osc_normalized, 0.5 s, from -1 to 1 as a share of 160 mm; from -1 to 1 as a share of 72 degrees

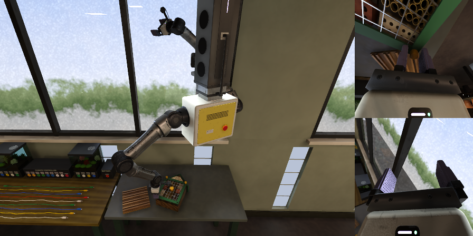R 400 175 1212, 90 44 -1, 36 -72 59, 94. L 57 367 104, 0 0 -100, -89 45 0, 28. Base. Camera -836 609 1189, 81 -38 -44, -42 -91 0

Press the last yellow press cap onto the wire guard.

[0.000, 0.000, 0.000, 0.000, 0.000, 0.000, -1.00, 0.269, -0.091, 0.222, -0.059, 0.048, -0.081, 0.41, 0.000, 0.000, 0.000]
